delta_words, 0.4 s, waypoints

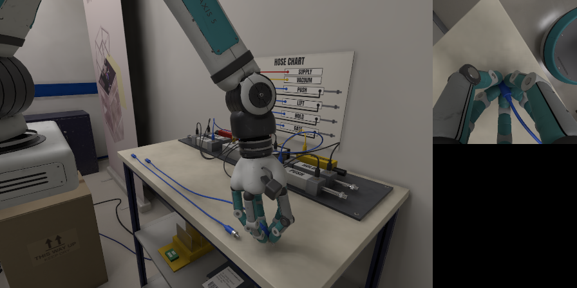R 90 289 362, 13 98 -16, -61 20 77, 14, tips 0 -19 146, 12 -4 147, 8 10 146, -8 10 146, -13 -4 146. Base. Camera 324, 0 30 95, 100 1 0

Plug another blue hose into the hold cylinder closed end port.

R left 11 up 32 away 15 cw 1 close 14t500514492i473509480m487481484r514480483l524508482 B500500500
